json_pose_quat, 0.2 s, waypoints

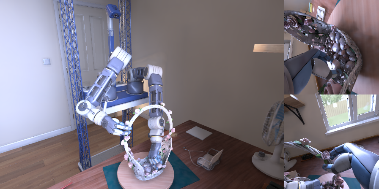R 750 -321 324, 39 82 -42, 90 -43 1, 18, tips 12 20 105, 20 47 105, 5 54 105, -9 35 51. L 797 -168 77, 41 23 -88, -20 97 16, 16, tips 14 -19 104, 13 -58 105, 5 -38 54, -8 -36 48. Camera 1270 -669 678, -74 61 -30, 64 77 0
{"right": {"position": [0.750, -0.321, 0.324], "rotation": [0.285, -0.712, -0.451, -0.456], "gripper": 0.018, "thumb": [0.012, 0.020, 0.105], "index": [0.020, 0.047, 0.105], "middle": [0.005, 0.054, 0.105], "ring": [-0.009, 0.035, 0.051]}, "left": {"position": [0.797, -0.168, 0.077], "rotation": [0.218, -0.081, 0.967, 0.101], "gripper": 0.016, "thumb": [0.014, -0.019, 0.104], "index": [0.013, -0.058, 0.105], "middle": [0.005, -0.038, 0.054], "ring": [-0.008, -0.036, 0.048]}}

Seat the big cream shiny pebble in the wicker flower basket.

{"right": {"position": [0.750, -0.321, 0.325], "rotation": [0.285, -0.713, -0.451, -0.455], "gripper": 0.004, "thumb": [0.014, 0.023, 0.104], "index": [0.019, 0.044, 0.104]}, "left": {"position": [0.798, -0.168, 0.070], "gripper": 0.001, "thumb": [0.015, -0.024, 0.103], "index": [0.013, -0.053, 0.104], "ring": [-0.008, -0.035, 0.048]}}
